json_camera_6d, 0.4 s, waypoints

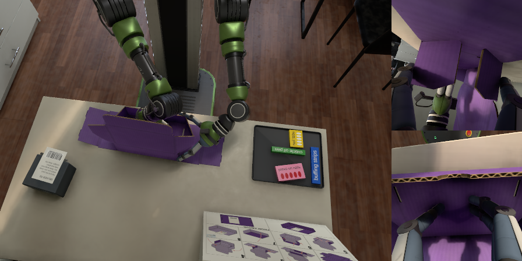R -163 4 1097, -2 40 92, 99 13 -3, 45, tips 0 -31 145, 12 30 147, -12 31 147. L -55 20 1060, -88 7 48, -7 96 -26, 126, tips 0 87 139, 12 -81 144, -12 -83 142. Base. Camera 1034, 2 -39 -92
{"right": {"position": [-0.163, 0.004, 1.097], "rotation": [0.130, -0.909, 0.396, 0.991, 0.127, -0.034], "gripper": 0.045, "thumb": [0.000, -0.031, 0.145], "index": [0.012, 0.030, 0.147], "middle": [-0.012, 0.031, 0.147]}, "left": {"position": [-0.055, 0.020, 1.060], "rotation": [0.477, 0.261, 0.839, -0.065, 0.963, -0.263], "gripper": 0.126, "thumb": [0.000, 0.087, 0.139], "index": [0.012, -0.081, 0.144], "middle": [-0.012, -0.083, 0.142]}, "base": [0.000, 0.000, 0.000]}

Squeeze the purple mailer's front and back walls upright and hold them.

{"right": {"position": [-0.164, 0.005, 1.108], "rotation": [0.127, -0.912, 0.390, 0.992, 0.125, -0.030], "gripper": 0.050, "thumb": [0.000, -0.031, 0.146], "index": [0.012, 0.038, 0.148], "middle": [-0.012, 0.034, 0.148]}, "left": {"position": [-0.063, 0.024, 1.066], "rotation": [0.475, 0.273, 0.837, -0.103, 0.962, -0.255], "gripper": 0.126, "thumb": [0.000, 0.090, 0.136], "index": [0.012, -0.084, 0.142], "middle": [-0.012, -0.086, 0.140]}, "base": [0.000, 0.000, 0.000]}
